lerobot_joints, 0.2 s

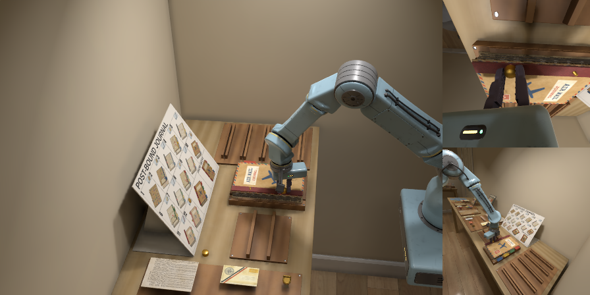R joints -7 44 -19 107 15 39 36, 555 -60 64, 0 0 -100, 96 27 0, 19. Torso joints 585. Base. Camera 455 1250 1240, 17 -78 -61, -98 -17 -5
{"j1.pos": -6.7, "j2.pos": 43.5, "j3.pos": -19.3, "j4.pos": 107.2, "j5.pos": 14.7, "j6.pos": 38.9, "j7.pos": 35.7, "grip.pos": 26, "t1.pos": 584.9, "forward.pos": 0.0, "left.pos": 0.0, "turn_left.pos": 0.0}

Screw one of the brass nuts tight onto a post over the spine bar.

{"j1.pos": -12.0, "j2.pos": 45.4, "j3.pos": -27.7, "j4.pos": 107.0, "j5.pos": 23.2, "j6.pos": 42.1, "j7.pos": 55.9, "grip.pos": 0, "t1.pos": 585.0, "forward.pos": 0.0, "left.pos": 0.1, "turn_left.pos": 0.0}
